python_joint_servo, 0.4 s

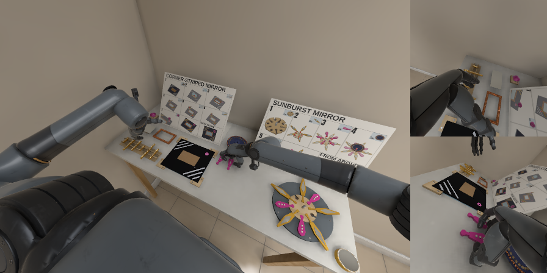R joints 75 26 -94 85 99 -27 -20, 503 142 5, -8 8 -99, 10 99 7, 19, tips 17 22 107, 26 71 109, 6 44 75, -13 40 67. L joints -41 63 40 127 -135 88 -28, 375 510 164, 70 7 -71, 53 -72 45, 96, tips 17 13 122, 29 -106 123, 6 -107 125, -18 -107 121. Torso joints 639. Base. Camera 117 43 612, 57 36 -74, 54 -84 0
right.servo_j([1.317, 0.451, -1.635, 1.489, 1.730, -0.471, -0.345])
right.gripper.move(0.019)
right.move_thumb(0.017, 0.022, 0.107)
right.move_index(0.026, 0.071, 0.109)
right.move_middle(0.006, 0.044, 0.075)
right.move_ring(-0.013, 0.040, 0.067)
left.servo_j([-0.721, 1.100, 0.703, 2.224, -2.358, 1.534, -0.481])
left.gripper.move(0.096)
left.move_thumb(0.017, 0.013, 0.122)
left.move_index(0.029, -0.106, 0.123)
left.move_middle(0.006, -0.107, 0.125)
left.move_ring(-0.018, -0.107, 0.121)
torso.move(0.639)
base.move(0.000, 0.000, 0.000)

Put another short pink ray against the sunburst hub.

right.servo_j([1.309, 0.446, -1.634, 1.479, 1.730, -0.470, -0.354])
right.gripper.move(0.016)
right.move_thumb(0.017, 0.025, 0.107)
right.move_index(0.026, 0.068, 0.108)
right.move_middle(0.006, 0.044, 0.074)
right.move_ring(-0.013, 0.040, 0.066)
left.move_index(0.029, -0.106, 0.124)
